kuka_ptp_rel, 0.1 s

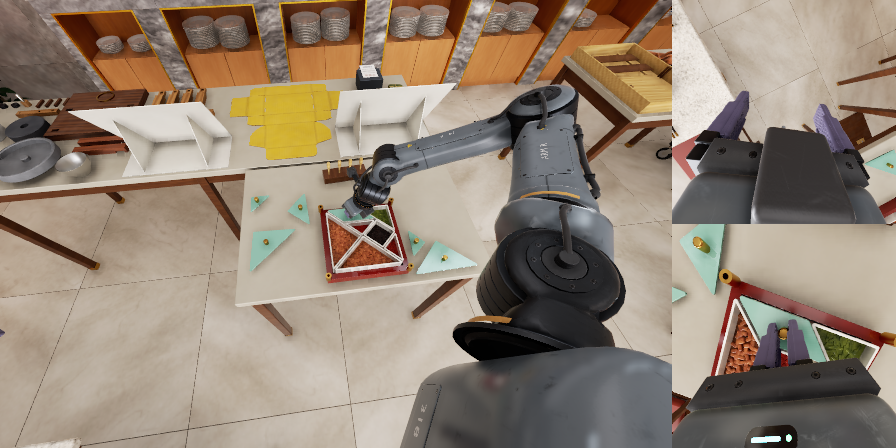R joints 78 90 -110 115 -43 -27 -51, 380 -505 75, 34 -15 -93, -41 -91 0, 15. L joints 55 -1 -2 62 0 -87 2, 774 227 284, 50 0 -87, 0 -100 0, 94. Torso joints 457. Base. Head -61 58. Camera 193 -60 776, 25 -46 -85, -88 -48 0

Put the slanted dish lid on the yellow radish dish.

R: GRIP(26.6)
